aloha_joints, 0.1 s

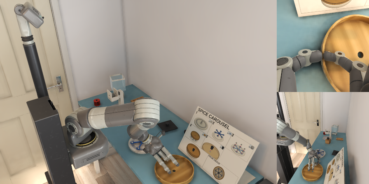R joints 61 65 47 143 52 -77 51, 496 -128 19, 55 -29 -78, -30 -94 14, 0, tips 0 -13 158, 30 122 160, 0 9 160, -30 125 157. Torso joints 847. Camera -187 -1024 1073, 44 76 -47, 85 -52 -5
[1.069, 1.127, 0.825, 2.495, 0.899, -1.338, 0.890, 0.00, 0.000, -0.013, 0.158, 0.030, 0.122, 0.160, 0.000, 0.009, 0.160, -0.030, 0.125, 0.157, 0.847]

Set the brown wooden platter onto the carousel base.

[1.065, 1.126, 0.824, 2.495, 0.903, -1.344, 0.891, 0.00, 0.000, 0.002, 0.148, 0.030, 0.124, 0.157, 0.000, -0.014, 0.144, -0.030, 0.124, 0.158, 0.847]
